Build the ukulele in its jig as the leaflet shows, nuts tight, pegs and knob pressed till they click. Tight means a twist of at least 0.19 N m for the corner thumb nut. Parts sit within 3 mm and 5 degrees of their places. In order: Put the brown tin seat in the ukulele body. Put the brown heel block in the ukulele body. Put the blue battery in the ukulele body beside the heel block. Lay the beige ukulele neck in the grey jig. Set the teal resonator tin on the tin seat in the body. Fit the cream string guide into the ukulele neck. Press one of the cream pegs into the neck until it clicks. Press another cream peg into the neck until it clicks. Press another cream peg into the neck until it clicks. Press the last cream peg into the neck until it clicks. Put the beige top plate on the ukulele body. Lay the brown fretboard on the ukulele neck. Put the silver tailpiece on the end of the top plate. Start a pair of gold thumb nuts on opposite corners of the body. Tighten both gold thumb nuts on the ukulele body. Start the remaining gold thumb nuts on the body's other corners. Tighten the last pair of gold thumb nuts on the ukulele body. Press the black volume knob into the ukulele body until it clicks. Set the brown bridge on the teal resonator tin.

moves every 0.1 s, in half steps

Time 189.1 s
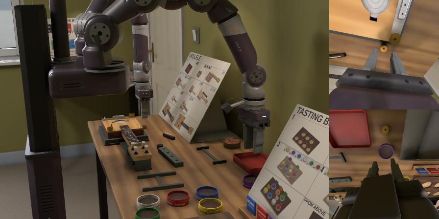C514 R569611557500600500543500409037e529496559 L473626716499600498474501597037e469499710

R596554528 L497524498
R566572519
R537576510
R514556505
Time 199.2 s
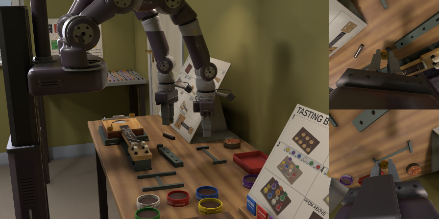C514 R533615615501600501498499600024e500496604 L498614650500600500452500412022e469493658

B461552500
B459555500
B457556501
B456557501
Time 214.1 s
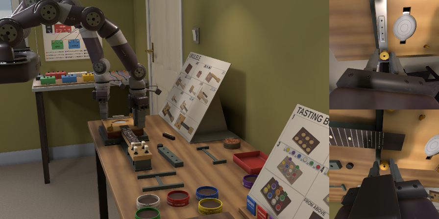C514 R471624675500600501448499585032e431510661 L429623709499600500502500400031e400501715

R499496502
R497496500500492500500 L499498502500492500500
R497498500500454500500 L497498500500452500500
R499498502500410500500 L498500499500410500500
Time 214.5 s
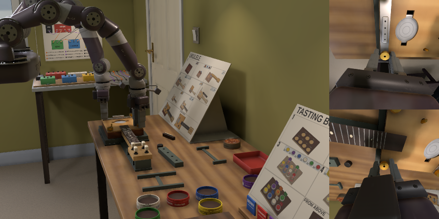C514 R471624675500600500436499577031e431510661 L429622709499600500517500401031e400501715

R499498502501390498500 L498500499500392500500
R498498499501386498500 L499498502500386500500
R498498499500386500500 L499498502500384500500
R497496500500388500500 L497498500500388500500
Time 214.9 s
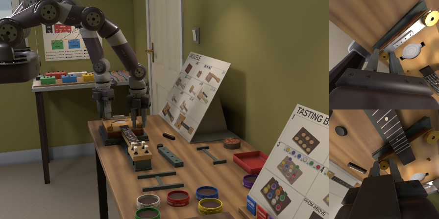C514 R471624675500600500400499505031e431510661 L430623709500600500584500446031e400501715

R497498500501386498500 L497498500499388502500
R497498500501386498500 L497498500499386502500
R499498502500386500500 L497498500500386500500
R499498502500386500500 L497498500500386500500
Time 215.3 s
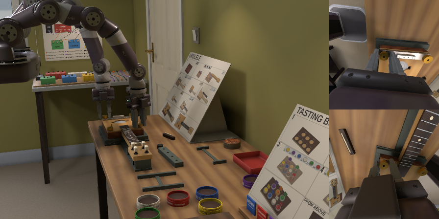C514 R471623675500600500430500428031e430510661 L430623709500600500596500527031e400501715

R498498499500388500500 L497498500499386502500
R498498499500386500500 L497500500499386502500
R497498500500388500500 L497500500500388500500
R497498500501386498500 L498498499500386500500
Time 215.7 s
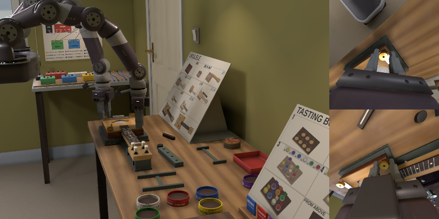C514 R471624675500600500507500400031e430511661 L429623709500600500544500590031e400501715

R497498500501386498500 L498496499499386502500
R497498500500388500500 L497498500499388502500
R497498500500388500500 L499498502500386500500
R497498500500386500500 L499498502500388500500
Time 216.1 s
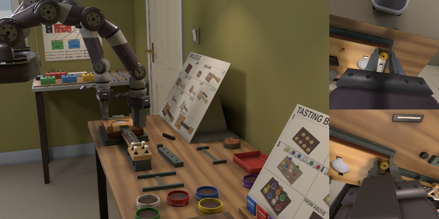C514 R471624675500600500579501439031e430510661 L429623709499600500461500592031e401501715

R497498500500386500500 L498498499500388500500
R497498500501386498500 L497498500500386500500
R498498499501388498500 L497498500500388500500
R498498499501386498500 L497498500500386500500
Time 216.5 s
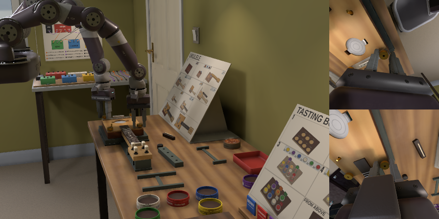C514 R471624675500600501598500520031e430510661 L429622709499600500405499532031e401501715

R499498502500388500500 L497500500500388500500
R497496500498388499500 L497500500500386500500
R497496500501388498500 L499498502500386500500
R497498500501392498500 L497498500500392500500
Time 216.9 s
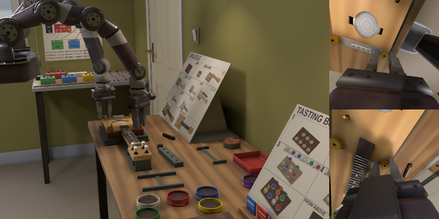C514 R471623675499600500551500586031e430510661 L430623709499600500413499451031e401501715

R498498499501432498500 L497498500500434500500
L498498499500476500500
R499498502500498500500
hold
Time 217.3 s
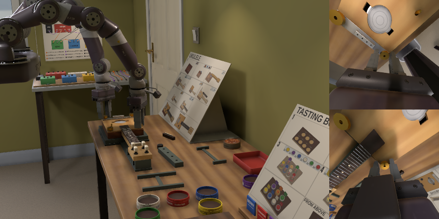C514 R471623675500600500523500597031e430510661 L429623709499600500431499427031e401501715

hold
R497498500500500500469 L499498502498500499469
hold
L497498500500500500500
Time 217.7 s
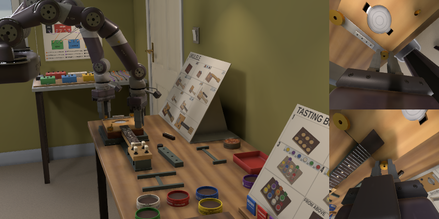C514 R471623675500600500523500597022e430511661 L429623709499600499431499427022e401501715

hold
R497498500500508500500 L499498502500508500500
R497498500500548500500 L499498502500548500500
R497498500500590500500 L499498502501590498500
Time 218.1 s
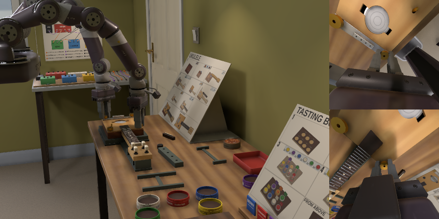C514 R471623675500600500537500593022e430511661 L430623709499600499422499438022e401501715

R497498500500610500500 L499498502501610498500
R497498500499612502500 L496498502501612498500
R497498500499612502500 L496498502500614500500
R496498499499612502500 L496498502500614500500
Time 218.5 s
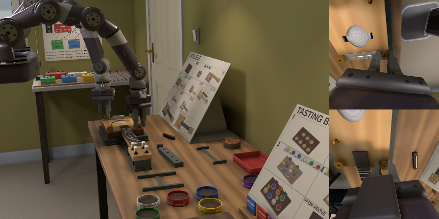C514 R471624675500600501593500536022e430510661 L430623709499600500401499516022e401501715

R496498499499614502500 L496498502500614500500
R496498499499614502500 L496498502500612500500
R496498499499614502500 L496498502500614500500
R496498499499614502500 L496498502500616497500
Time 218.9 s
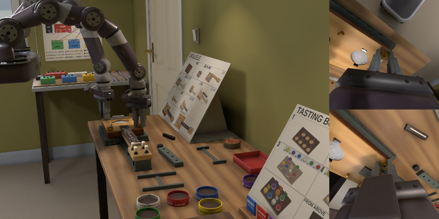C514 R471624675501600500589500454022e430510661 L430623709499600500446500584022e401501715

R496498499500614503500 L496498502500614497500
R496498499500614503500 L496498502500614500500
R494498501500612503500 L495498504500612500500
R494498501500612503500 L495498504500612500500
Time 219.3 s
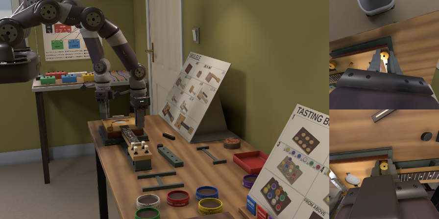C514 R471624675500600500525500403022e430510661 L430623708500600499527501596022e401501715

R494498501500614503500 L495498504501614498500
R494498501499614502500 L495498504501614498500
R494498501499616502500 L495498504501614498500
R494498501500614500500 L496498505501614498500
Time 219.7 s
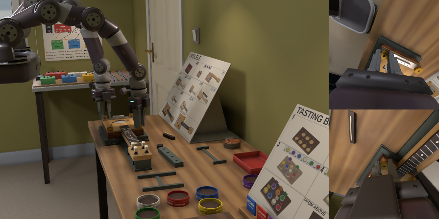C514 R471624675500600500443500418022e430511661 L430623708499600499590501543022e401501715

R494498501500612500500 L496498505501614498500
R494498501499614502500 L496498505501614498500
R494498501499614502500 L496498505501614498500
R496498502499612502500 L496498505501612498500
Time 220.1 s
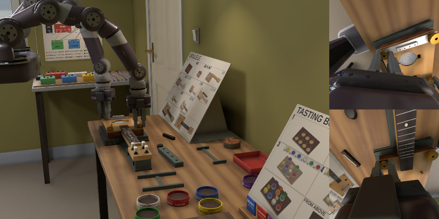C514 R471624675500600500401500488022e430510661 L430623708499600499592501461022e401501715

R496498502499614502500 L496498505501612498500
R496498502500614500500 L498498503500614497500
R496498502500614500500 L498498503500616497500
R496498502500606500500 L498498503500608497500
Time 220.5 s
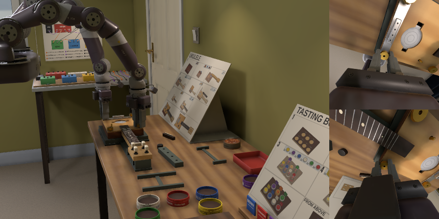C514 R471624675500600500425500566022e430510661 L429623708499600500531500405022e401501715

R496498502500566500500 L498498503500566497500
R496498502500526500500
L498498503500504500500
hold
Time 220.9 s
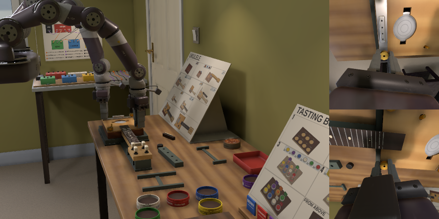C514 R471624675500600500448500585022e430510661 L429623708499600500502500400022e401501715

hold
R496498502502500501510 L498498503500498500510
R497498500502500501509 L498498503500498500509
R497498500500498500500
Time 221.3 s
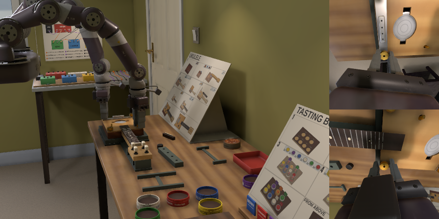C514 R471624675500600501448499586031e430511661 L429623708499600500502500400022e401501715

R499496502
hold
hold
R499498502500492500500 L500498500500492500500
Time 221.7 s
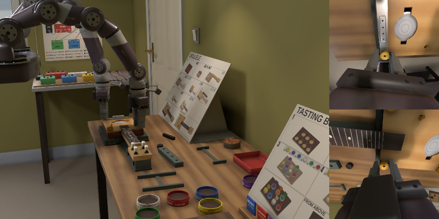C514 R471624675500600500448500585031e430510661 L429623709499600500502500400031e401501715

R497498500500454500500 L500498500500452500500
R498498499500412500500 L498498499500410500500
R498498499501390498500 L497498500500390500500
R497498500501386498500 L497498500500388500500
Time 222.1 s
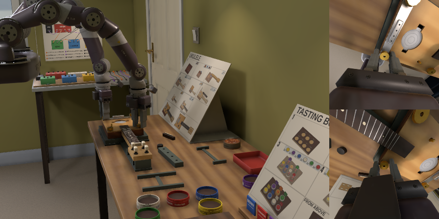C514 R471624675500600500411500546031e430511661 L430623709499600500554500416031e401501715

R497498500500386500500 L497498500500386500500
R499498502500386500500 L497500500500386500500
R499498502501386498500 L497500500500386500500
R497498500501386498500 L497498500500386500500
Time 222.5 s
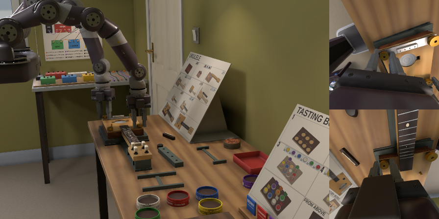C514 R471624675500600500407500464031e430511661 L429623709500600500599500484031e401501715

R498496499500386500500 L497498500499386502500
R498498499500386500500 L497498500499386502500
R497498500500386500500 L499498502500384500500
R497498500500386500500 L500498500500386500500
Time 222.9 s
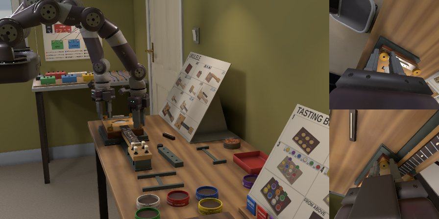C514 R471624675500600500466500406031e430511661 L429623709500600500576500564031e401501715

R497498500500388500500 L498498499499388502500
R497498500501386498500 L497498500499386502500
R499498502501386498500 L497498500500386500500
R500498500500386500500 L497500500500386500500
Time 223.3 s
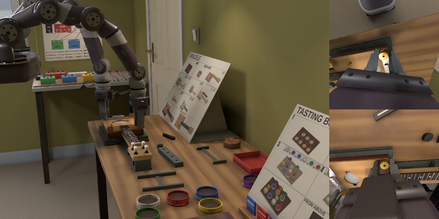C514 R471624675500600501547501412031e430511661 L429623709500600500504500600031e401501715

R497498500500384500500 L497500500500386500500
R497496500500386500500 L499498502499386502500
R497498500501386498500 L500498500499386502500
R497498500501386498500 L497498500500386500500
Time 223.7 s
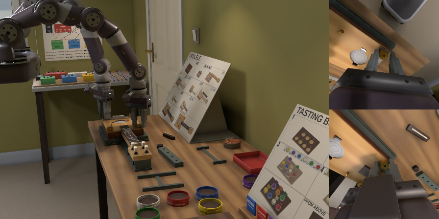C514 R471624675499600501597501477031e430511661 L430623709499600500427500568031e401501715

R498498499500388497500 L497498500500386500500
R498498499498386499500 L497498500500386500500
R497498500500386500500 L497498500500386500500
R499498502500386500500 L498498499500386500500
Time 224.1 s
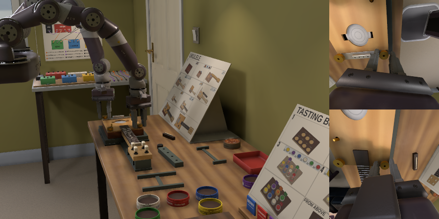C514 R471624675499600500582500558031e430511661 L429623709499600500400499491031e401501715

R499498502501386498500 L498498499500386500500
R497498500501394498500 L497498500500396500500
R497496500500434500500 L499498502500434500500
R497498500500476500500
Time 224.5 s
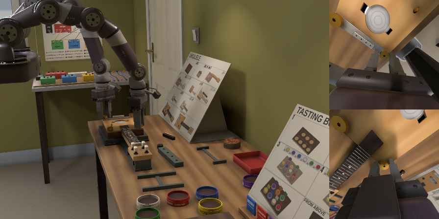C514 R471624675500600500525500597031e430511661 L429623709499600500430499429031e402501715

L497498500500496500500
R498498499 L497498500
hold
hold
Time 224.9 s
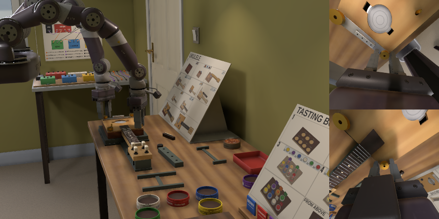C514 R471624675500600500523500597031e430511661 L429623709499600500431499427031e402501715

hold
R497498500500500500469 L497498500500500500469
hold
hold
hold
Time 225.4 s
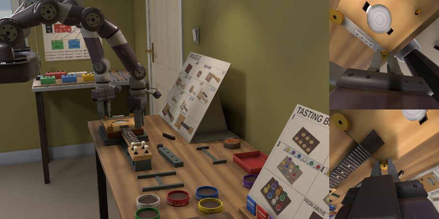C514 R471624675500600500523500597022e430511661 L429623709499600500431499427022e402501715

R497498500500526500500 L499498502501526498500
R497498500500570500500 L499500502501570498500
R497498500500600500500 L500500500501602498500
R497498500500612500500 L500500500498614499500
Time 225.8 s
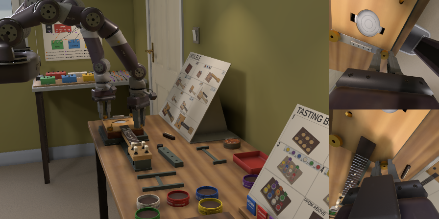C514 R471624675500600501563500578022e430511661 L429623709499600500407499464022e402501715

R497498500499612502500 L497498500498612499500
R497498500499614502500 L497500500501612498500
R496498499499614502500 L497500500501614498500
R496498499499614502500 L496498499500616500500
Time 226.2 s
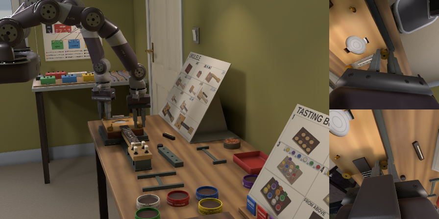C514 R471624676500600501600500504022e430511661 L430623709499600500411499546022e402501715

R496498499499612502500 L496498499500612500500
R496498499499612502500 L494500501500612500500
R496498499499612502500 L494498501500612500500
R496498499500614503500 L494498501500614500500
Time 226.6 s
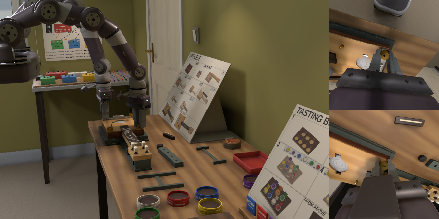C514 R471624675501600500570500429022e430511662 L430623709499600500475500597022e402501715

R494498498500616503500 L493498502500616500500
R494498498500614503500 L495498504500612500500
R493498500499612502500 L495498504500612500500
R494498501499614502500 L495498504500614500500
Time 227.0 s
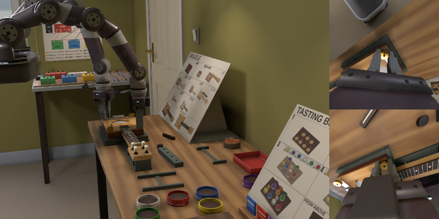C514 R472624675500600500493500400022e430511661 L430623708499600500556500583022e402501715

R494498501499614502500 L494498505500614500500
R494498501499614502500 L495498506500614500500
R494498501500614500500 L495498506500614500500
R494498501499614502500 L495498506500614500500
